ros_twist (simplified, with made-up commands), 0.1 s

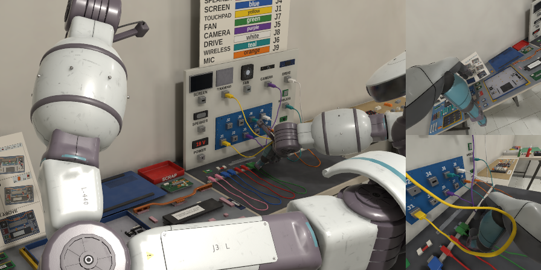R 914 -381 23, 55 17 -82, 26 -97 -3, 16, tips 24 33 133, 25 84 135, 9 54 93. L 609 461 482, 0 0 -100, -100 0 0, 119, tips 21 14 152, 30 -130 154, 6 -130 154. Base. Camera -397 959 887, 72 -58 -38, -63 -78 1

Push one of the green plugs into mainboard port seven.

right_twist: {linear: {x: 0.038, y: 0.013, z: -0.040}, angular: {x: 0.00, y: 0.00, z: 0.00}}
right_gripper: {position: 0.016}
right_thumb: {thumb_x: 0.000, thumb_y: 0.000, thumb_z: 0.000}
right_index: {index_x: 0.000, index_y: 0.000, index_z: 0.000}
right_middle: {middle_x: 0.000, middle_y: 0.000, middle_z: 0.000}
left_twist: {linear: {x: 0.000, y: 0.000, z: 0.000}, angular: {x: 0.00, y: 0.00, z: 0.00}}
left_gripper: {position: 0.119}
left_thumb: {thumb_x: 0.000, thumb_y: 0.000, thumb_z: 0.000}
left_index: {index_x: 0.000, index_y: 0.000, index_z: 0.000}
left_middle: {middle_x: 0.000, middle_y: 0.000, middle_z: 0.000}
cmd_vel: {linear: {x: 0.000, y: 0.000}, angular: {z: 0.00}}
